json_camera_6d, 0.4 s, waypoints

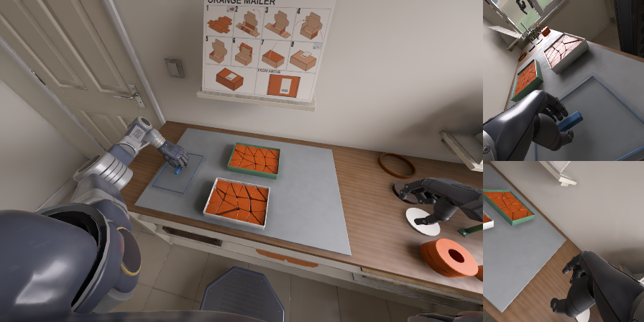R 449 123 425, -1 65 76, 5 -76 65, 35, tips 15 13 125, 15 80 125, 7 44 74, -10 40 66, -21 39 59. L -310 27 791, 0 64 77, -97 -19 17, 26, tips 15 -26 125, 21 -67 125, 4 -67 125, -13 -68 122, -27 -70 109. Base. Head 13 50. Camera 668, 0 -64 -77
{"right": {"position": [0.449, 0.123, 0.425], "rotation": [-0.999, -0.042, 0.029, 0.050, -0.762, 0.645], "gripper": 0.035, "thumb": [0.015, 0.013, 0.125], "index": [0.015, 0.080, 0.125], "middle": [0.007, 0.044, 0.074], "ring": [-0.010, 0.040, 0.066], "little": [-0.021, 0.039, 0.059]}, "left": {"position": [-0.310, 0.027, 0.791], "rotation": [-0.254, 0.741, -0.622, -0.967, -0.192, 0.166], "gripper": 0.026, "thumb": [0.015, -0.026, 0.125], "index": [0.021, -0.067, 0.125], "middle": [0.004, -0.067, 0.125], "ring": [-0.013, -0.068, 0.122], "little": [-0.027, -0.070, 0.109]}, "base": [0.000, 0.000, 0.000], "head": [0.227, 0.872]}

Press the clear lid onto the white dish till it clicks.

{"right": {"position": [0.449, 0.123, 0.424], "rotation": [-0.999, -0.042, 0.028, 0.050, -0.763, 0.645], "gripper": 0.034, "thumb": [0.015, 0.013, 0.125], "index": [0.015, 0.081, 0.125], "middle": [0.007, 0.044, 0.074], "ring": [-0.010, 0.040, 0.066], "little": [-0.021, 0.039, 0.059]}, "left": {"position": [-0.310, 0.030, 0.796], "rotation": [-0.254, 0.742, -0.621, -0.967, -0.193, 0.165], "gripper": 0.001, "thumb": [0.015, -0.034, 0.125], "index": [0.021, -0.059, 0.125], "middle": [0.004, -0.059, 0.125], "ring": [-0.013, -0.060, 0.122], "little": [-0.028, -0.062, 0.109]}, "base": [0.000, 0.000, -0.001], "head": [0.227, 0.872]}
